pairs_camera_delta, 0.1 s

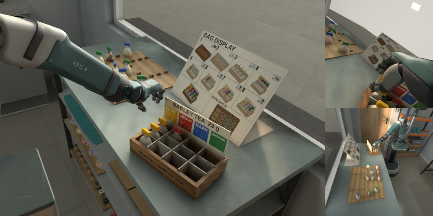R -42 -15 896, 4 56 83, 68 -63 39, 38, tips 15 20 124, 21 74 125, 4 74 125. Base. Camera 642, 5 -82 -57

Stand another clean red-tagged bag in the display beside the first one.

position x=-26 y=-29 z=+42 rotation rx=+2.3 ry=-3.4 rz=+0.7 grip=+1 thumb thumb_x=+0 thumb_y=+0 thumb_z=+0 index index_x=+0 index_y=+0 index_z=+0 middle middle_x=+0 middle_y=+0 middle_z=+0 | base forward=+0 left=+0 turn_left=+0.0
